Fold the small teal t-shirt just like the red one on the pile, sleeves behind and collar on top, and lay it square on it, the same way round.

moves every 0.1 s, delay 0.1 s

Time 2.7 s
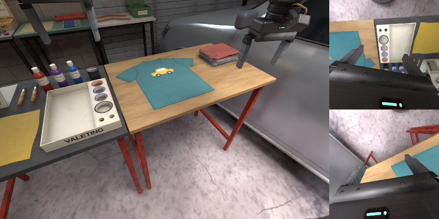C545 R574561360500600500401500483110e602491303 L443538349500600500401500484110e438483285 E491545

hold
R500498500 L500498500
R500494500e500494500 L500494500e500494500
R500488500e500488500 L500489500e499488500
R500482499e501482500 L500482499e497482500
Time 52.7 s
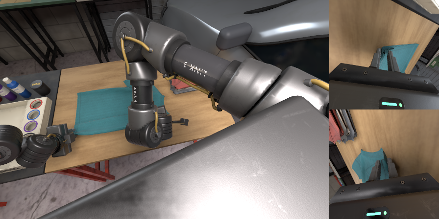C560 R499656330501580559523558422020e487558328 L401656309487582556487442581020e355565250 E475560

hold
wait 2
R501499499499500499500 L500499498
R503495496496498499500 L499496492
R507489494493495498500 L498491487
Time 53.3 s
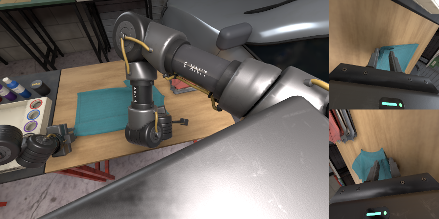C560 R499656329501581559523557421028e488556329 L401656308487582556487443581029e354565249 E475560

R511482493490492497500 L496485485499500500500
R512476495488490496500 L495478488497500499500
R511470501488490496500 L495471494493500498500
R508467507489491496510 L494467500489500498509e506451519
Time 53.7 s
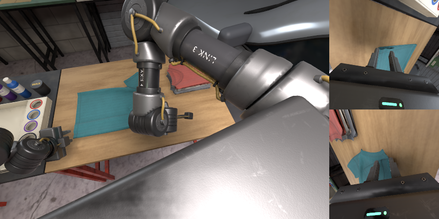C560 R503648327499588547534544417028e500544340 L400649303488583554487445582029e353557248 E475560

R506468512490492497500 L494468505487498497500e510449521
R504470516491491497500 L493472507488494496500
R502472518493490497500 L494477509491489495500
R500474519495489497500 L494481511494485494500
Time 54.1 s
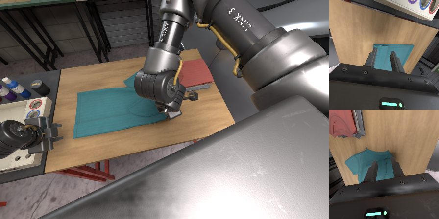C560 R505637331499593537544533417038e517532349 L397639304490590542483457588038e355543252 E475560

R498476521496488497500e545475508 L495483513496483494500
R497478523497488497500 L495484516496483494500
R496479525497488498500 L497486519496483493500
R496480527496489498500 L497487521496483493500
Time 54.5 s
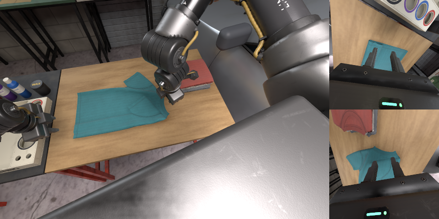C560 R504628339497595531558526423038e536522353 L395632309490594534461465585038e358536257 E475560

R494481529496489498500 L497488523496483494500
R492482531496488497500 L497489525496483494500
R491484532497488497500 L497491527496483494500
R489485534497488498500 L498493530496482493500e515495519
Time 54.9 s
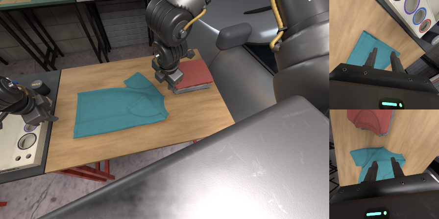C560 R501619352496597524572519433038e551517354 L394627319492596525436475573038e363532263 E475560

R487488536497489498500 L499495532496483494500
R487490537496489498500e500498499 L500495532496484494500
R489493531497491498500 L500497527497487495500
R492496522498494499500 L500499519498490496500
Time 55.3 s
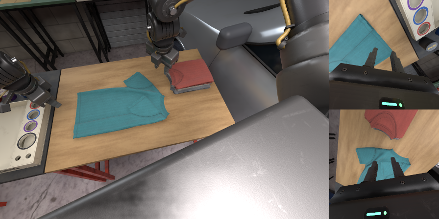C560 R496615366496598518581514444038e552516353 L394624331495598518420486558038e370531271 E475560

R495498511500497499500 L499500510
hold
hold
hold
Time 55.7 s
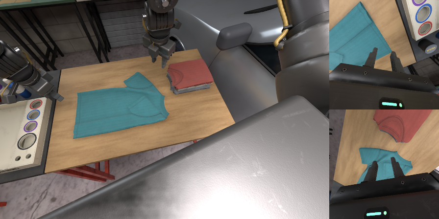C560 R495614370496598517584513447038e551516353 L394624335497599516416488553038e371532273 E475560

R497501502500497500500 L501500502500504501500
R492503504500495500500 L500500505499508502500
R486505507501491499500 L500501508499514503500
R483506509502489498500 L500501510498517503500
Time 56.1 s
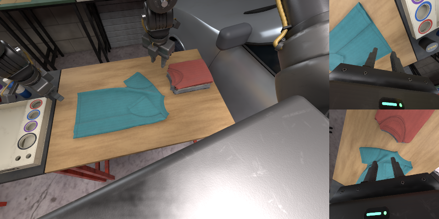C560 R494614371496598517586513450038e550517354 L394624336496599516419487557038e372532274 E475560

R482506511502488498500 L501502511498519503500
R482506510501488499500 L500503511498520504500
R483507510501487499500 L501504510498520504500
R483508509502487499500 L501504510497520504500
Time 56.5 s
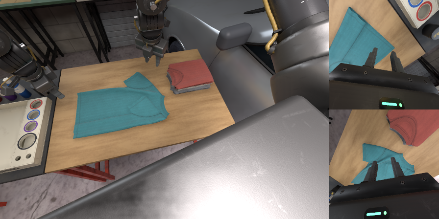C560 R486617375495598518593511466038e542520353 L394625341495599514439486578038e377532279 E475560

R483509509502487498500 L501504510497520504500
R484509509502488498500 L500505510498520504500e515497512
R484510509501488498500 L500506510498520504500e513497509
R485509509502488499500e489514501 L500506510498520504500e511504510
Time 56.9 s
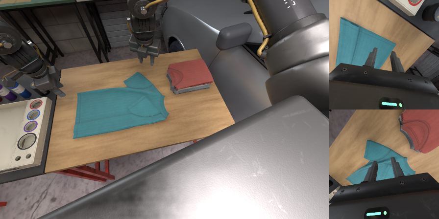C560 R480620378494598519598510481038e537522353 L394627344494599512460486590038e381532282 E475560

R486510508502487499500 L501506509498519504500e509509509
R486511509502487499500 L500507509498519504500e509509509
R486511509501487498500 L500507509498520504500
R486512507501488498500 L500508509498520504500
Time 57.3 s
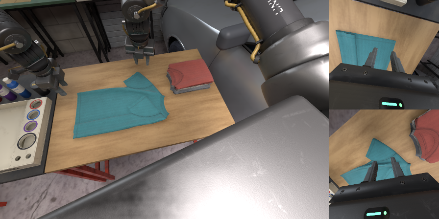C560 R474624382493598520600508498038e532527353 L394629348492599511486488598038e385534286 E475560

R487511507502488499500e490514500 L500509508498520504500e509511508
R489512507502488499500e493516501 L500509508498519504500
R489513508502487499500e492516501 L500509508497520504500e508512506
R489513507502487499500 L500509509498520504500e510510508
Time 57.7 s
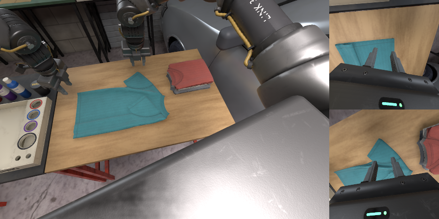C560 R469629386491597521598505517038e526533353 L394633352490599511517491598038e391538290 E475560

R489513506502487498500 L501510508498520503500e509510507
R490513506501488498500e490514498 L499510507498519504500e509510507
R490513506501488498500e493517500 L500509507498520504500e508513505
R491513506502488499500 L500510507498520504500e506514505
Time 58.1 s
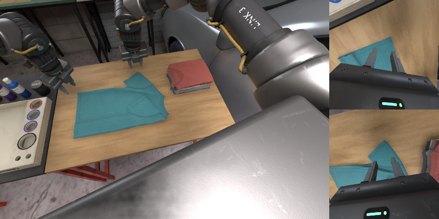C560 R465634388490597521595503532038e522537352 L394637355488599510540495592038e393541292 E475560

R492514506502488499500 L501510508498520503500e505512504
R492514505501489499500e493515498 L501512507498520502500e506511505
R492516504500491500500e496520500 L500513507499520501500e504511503
R492515505500492500500e495518499 L500513507500520501500e501511502
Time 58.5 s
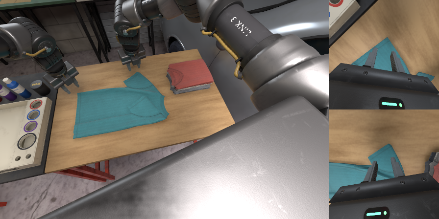C560 R462640390488597521588500547038e519543352 L394641357487599511563500577038e396546294 E475560

R494518505500492500500 L501515506501520500500e499513500
R494518505501492500500 L501516506501520500500e499513500
R493518504501493500500e494519497 L500518506500520500500e501516500
R494520503500493500500e496525497 L501520505500521500500e502519501
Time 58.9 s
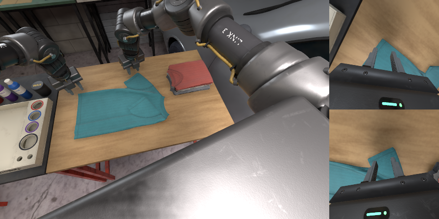C560 R459649392486597520583501556038e516552350 L394649360490598515582500557038e396553294 E475560

R495520504500493500500e495523497 L501519506500521500500e503517501
R495518505500492500500e494521495 L500517506500520500500e505517501
R496517501500493500500 L501516504500516500500
R497512501 L500512503501512500500
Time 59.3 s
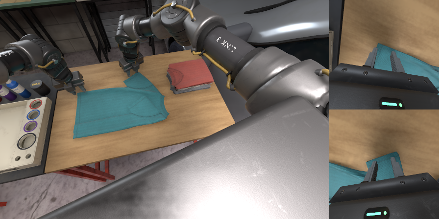C560 R456655393484597518576500565038e513560348 L394655362495599516596500529038e398559295 E475560

R499506501501498500500 L500507501
L500503500500503500500
hold
L500499500500500500500
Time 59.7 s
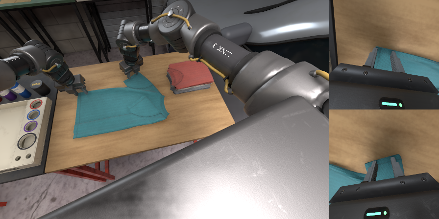C560 R456657394484597518574500568038e513562348 L395658363496598517598500522038e399561295 E475560

hold
hold
R500502500 L501502500
R501506501499500500500 L503505501
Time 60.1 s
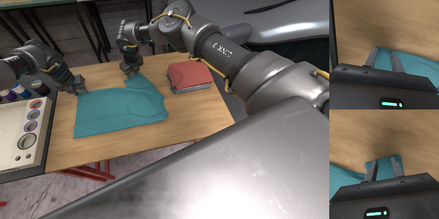C560 R456657394484597518574500567038e513562348 L395657363496598517598500521038e399561295 E475560

R500509501 L504508502
R500509502 L503509503
R499507501 L501507502
R500505501 L500505501500499500500
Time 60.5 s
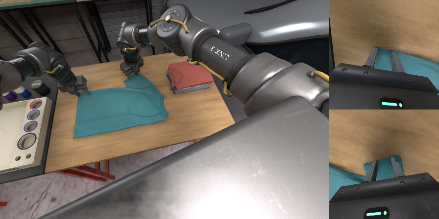C560 R456660395484597517574500568038e511565347 L396660364496598517598500521038e401563296 E475560

hold
R500504500 L500504500
hold
R500505500
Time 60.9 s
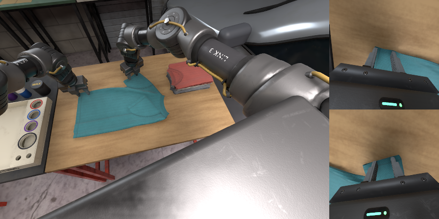C560 R456660395484597518574500568038e510565347 L395660365496598517598500522038e401564297 E475560

hold
R500504500
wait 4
R500504500500500500496 L500504500500500500496
hold
hold
